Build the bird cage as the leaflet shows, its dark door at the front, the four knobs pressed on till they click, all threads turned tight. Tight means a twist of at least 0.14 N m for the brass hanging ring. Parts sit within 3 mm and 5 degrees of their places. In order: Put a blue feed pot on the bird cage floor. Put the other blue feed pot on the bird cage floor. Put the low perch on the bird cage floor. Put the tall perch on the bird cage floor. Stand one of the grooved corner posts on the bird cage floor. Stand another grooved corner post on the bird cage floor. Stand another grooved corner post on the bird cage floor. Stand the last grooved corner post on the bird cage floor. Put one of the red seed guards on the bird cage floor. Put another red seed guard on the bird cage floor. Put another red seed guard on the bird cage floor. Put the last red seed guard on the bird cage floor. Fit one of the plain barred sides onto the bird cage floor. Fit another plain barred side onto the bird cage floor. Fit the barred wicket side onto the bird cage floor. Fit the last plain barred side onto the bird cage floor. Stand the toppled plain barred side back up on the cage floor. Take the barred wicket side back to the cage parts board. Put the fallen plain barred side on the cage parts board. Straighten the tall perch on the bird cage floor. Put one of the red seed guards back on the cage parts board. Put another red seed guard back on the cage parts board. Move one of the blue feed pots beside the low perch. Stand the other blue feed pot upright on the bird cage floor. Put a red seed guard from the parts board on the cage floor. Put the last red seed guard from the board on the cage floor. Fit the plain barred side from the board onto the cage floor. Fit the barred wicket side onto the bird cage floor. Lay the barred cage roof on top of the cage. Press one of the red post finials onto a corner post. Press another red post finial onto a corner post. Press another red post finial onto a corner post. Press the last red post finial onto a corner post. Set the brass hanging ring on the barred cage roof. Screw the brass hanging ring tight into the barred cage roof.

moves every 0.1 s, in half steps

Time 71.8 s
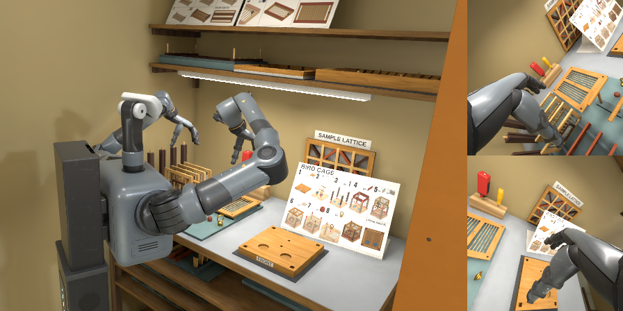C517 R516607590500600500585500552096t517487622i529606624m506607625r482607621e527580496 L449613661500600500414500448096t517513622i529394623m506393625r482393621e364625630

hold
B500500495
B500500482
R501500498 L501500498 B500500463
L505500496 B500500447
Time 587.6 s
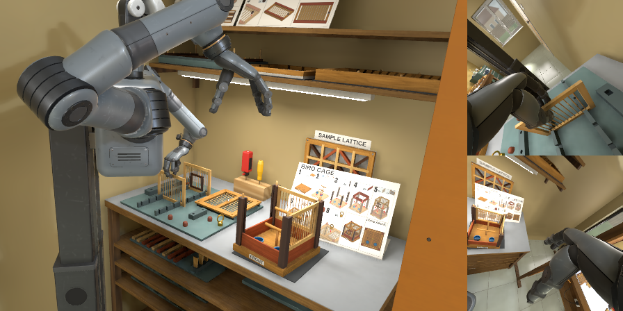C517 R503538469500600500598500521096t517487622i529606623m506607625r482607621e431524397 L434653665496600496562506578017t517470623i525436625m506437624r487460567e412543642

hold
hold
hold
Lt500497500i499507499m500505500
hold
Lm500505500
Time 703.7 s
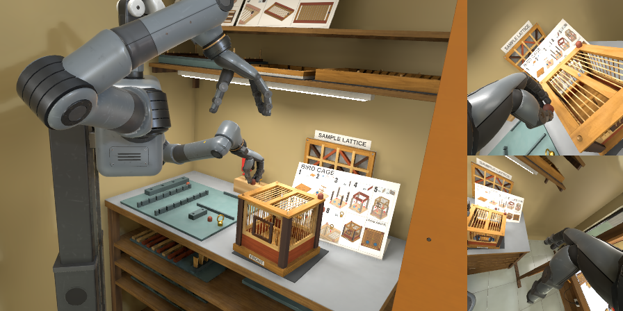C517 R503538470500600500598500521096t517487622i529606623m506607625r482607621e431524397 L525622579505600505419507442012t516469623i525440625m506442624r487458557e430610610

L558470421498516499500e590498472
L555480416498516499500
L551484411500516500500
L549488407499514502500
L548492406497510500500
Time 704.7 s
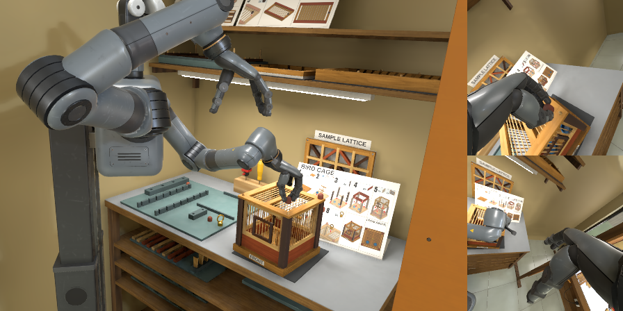C517 R503538469500600500598500521096t517487622i529606623m506607625r482607621e431524397 L550620532503600503409504460012t517469623i525440624m506442624r486457556e468605585

L507534488e506494509
L502522501
hold
hold
hold
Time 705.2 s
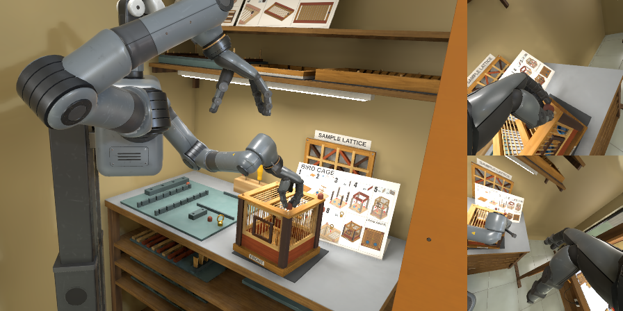C517 R503538470500600500598500521096t517487622i529606623m506607625r482607621e431524397 L550624532503600503408504460012t517469623i525440624m506442624r486457556e469604586

hold
hold
L499500502
hold
Lt501485495
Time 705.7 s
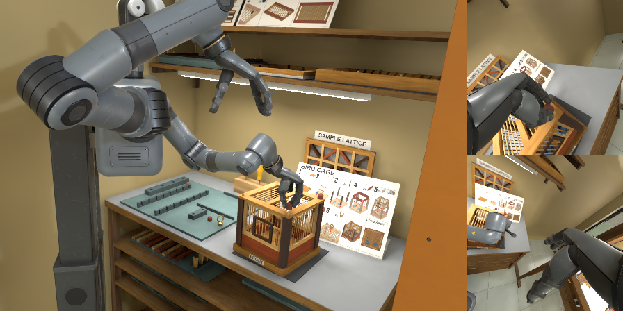C517 R503538470500600500598500521096t517487622i529606623m506607625r482607621e431524397 L550624532503600503408504460012t517469623i525440624m506442624r486457556e469604586

hold
L500502500
L500508500
L499512502
L497512500
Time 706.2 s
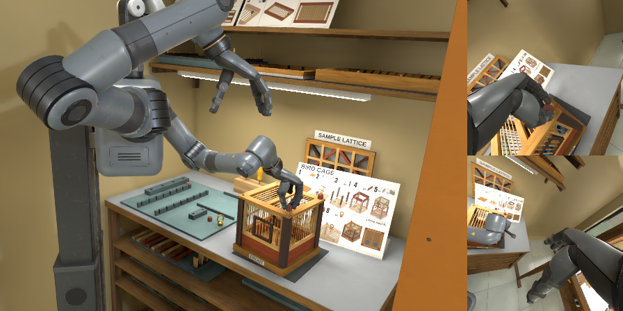C517 R503538469500600500598500521096t517487622i529606623m506607625r482607621e431524397 L550626532503600503408504460011t517469623i525440624m506442625r486457556e468604586

L498510499
L500510500
L500510500
hold
hold
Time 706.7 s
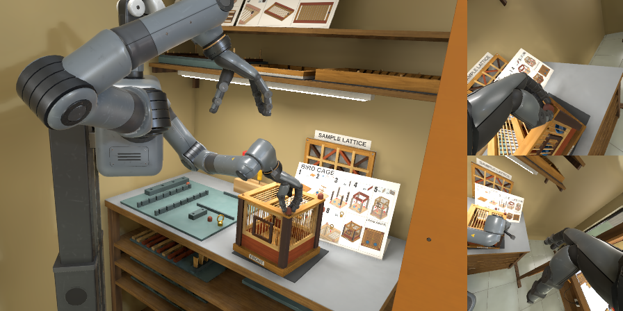C517 R503538469500600500598500521096t517487622i529606623m506607625r482607621e431524397 L550628532503600503408504460011t517469623i525440624m506442625r486457556e467605586

hold
Lt503478492i499512496m500510496r500500501
Lt504470487i499516493m500514493
L500508500t504470487i499517493
L500518500t504469487i499518493m500515493
L499522502r500500499
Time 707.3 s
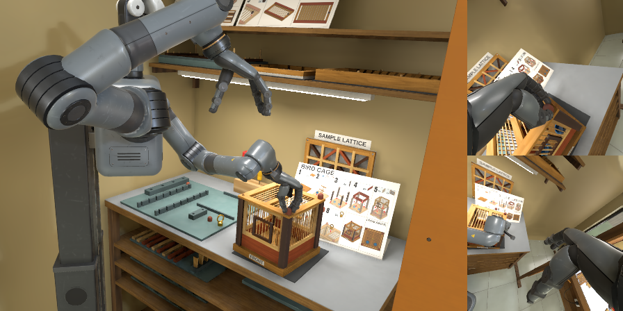C517 R503538469500600500598500521096t517487622i529606623m506607625r482607621e431524397 L550629532504600503408505460010t516468623i525441624m506442625r486457557e467605586

L499528502502500501500
L502528501
Li499517494m500516492
L500518503
L500508503
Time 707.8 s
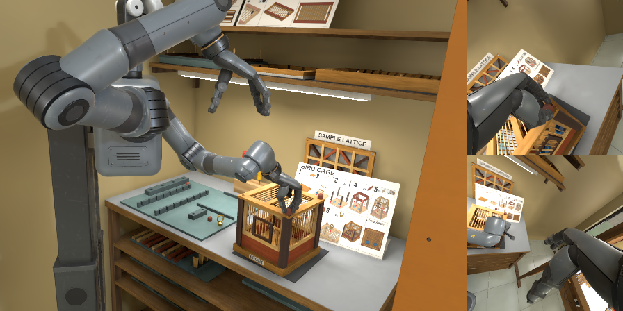C517 R502538469500600500598500521096t517487622i529606623m506607625r482607621e431524397 L550629532505600503408506460010t516468623i525441625m506442625r486457556e467605586

L502500501
L502494501
L499494502
hold
hold
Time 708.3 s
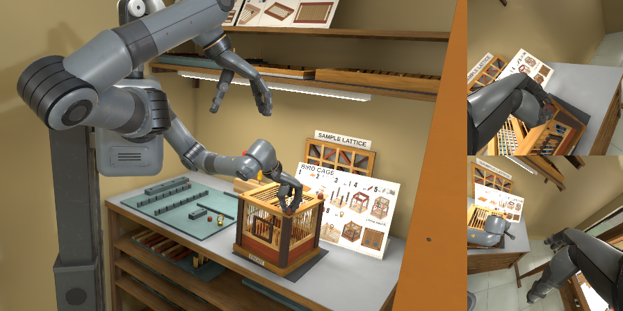C517 R503538469500600500598500521096t517487622i529606623m506607625r482607621e431524397 L550628532504600503408505460010t517468623i525441625m506442625r486457556e467605586

L500496500
hold
L500498500
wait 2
L500504500
L500510500
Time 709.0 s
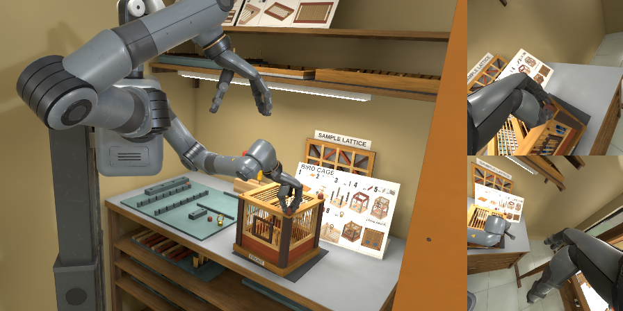C517 R503538469500600500598500521096t517487622i529606623m506607625r482607621e431524397 L550628532504600503408505460010t517468623i525441625m506442625r486457556e467605586

hold
L499506502
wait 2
Lt502484495i499509497m500509496
Lt500499500i500501500m500501500
Lt500501500i500499500m500499500
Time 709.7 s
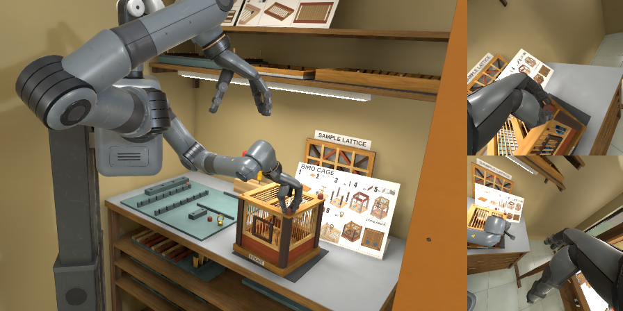C517 R503538469500600500598500521096t517487622i529606623m506607625r482607621e431524397 L550628532504600503408505460012t516469623i525440625m506442625r486457556e467605586

Lt500501500i500498500m500498500
Lt500501500i500498500m500497500
L500506500t500502500i500497500m500497500
Lt500507499i501491499m500489499r500502504
Lt500511499i501490499m500489499r500503506
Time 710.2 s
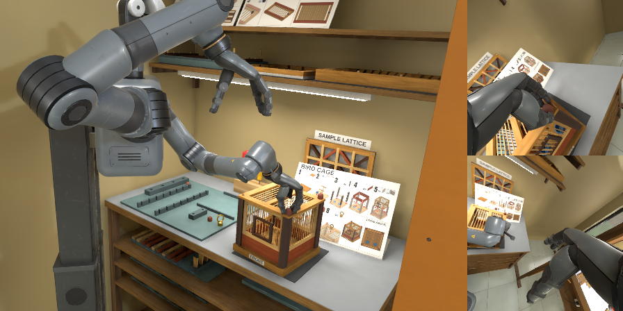C517 R503538469500600500598500521096t517487622i529606623m506607625r482607621e431524397 L550629532504600503408505460025t516474623i525433625m506433625r487458558e467605586

Lt500507500i501493500r500502507
Lt500502501m500497500r500501506
L499488502r500500504
L500468500r500500503e512490501
L496456509500498500500e511490508
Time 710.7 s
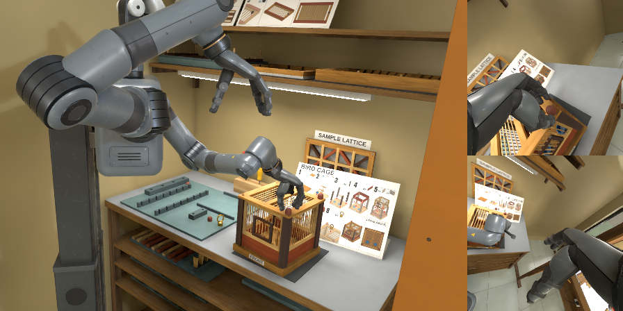C517 R503538469500600500598500521096t517487622i529606623m506607625r482607621e431524397 L550625532504600503408505460034t516479624i526428625m506428624r487460566e468604586

L487454528
L473466553500496500500t500499500
L460486577501492498500
L454502593501490498500
L454508595500490500500e435508564
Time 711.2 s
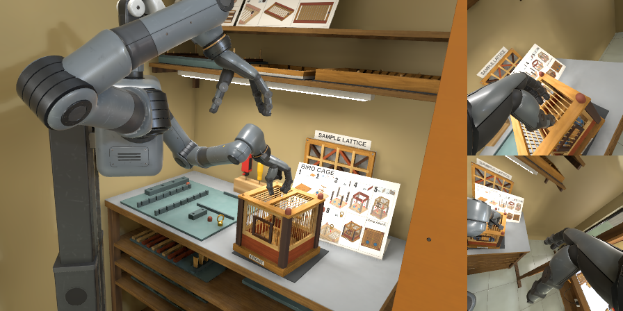C517 R503538469500600500598500521096t517487622i529606623m506607625r482607621e431524397 L541620550505600504411506454033t517478624i526428625m506428624r487460566e460606596

L454508595500490500500
L454506593500490500500
L451508593503488500500
L450510590503486500500
L452516589502488501500e421488546
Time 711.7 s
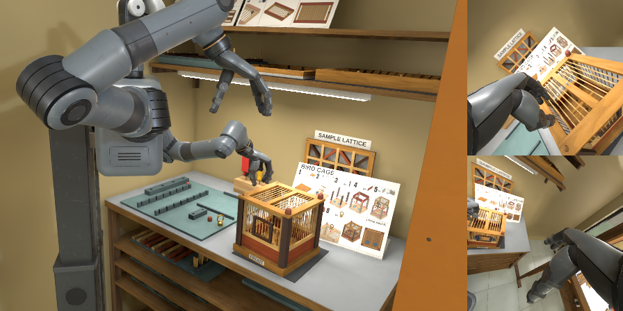C517 R503538469500600500598500521096t517487622i529606623m506607625r482607621e431524397 L528622576505600504417506445033t517478624i526428625m506428624r487460566e439607611

L450526587499490502500e415482544
L448538583500490500500e407480535
L447548575500492500500e405478527
L444554568500494500500e407472521
L442560564e406466515
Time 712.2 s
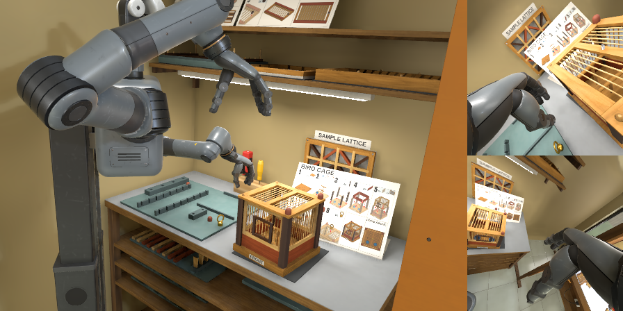C517 R503538470500600500598500521096t517487622i529606623m506607625r482607621e431524397 L513635598504600504421506439033t517478624i526428625m506428624r487460566e413601621

L440562557502496501500e412464507
L438564553e418462504
L435564551499498502500
L433566547
L434568546
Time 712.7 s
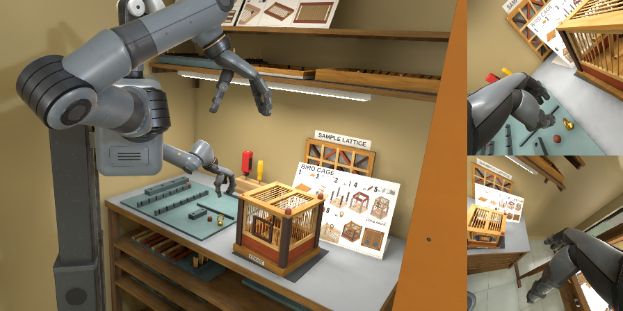C517 R503538470500600500598500521096t517487622i529606623m506607625r482607621e431524397 L495653612503600503422504438033t517478624i526428625m506428624r487460566e391590621

L435572541
L444574535e460482487
L454574528499500502500
L471566519
L488550509
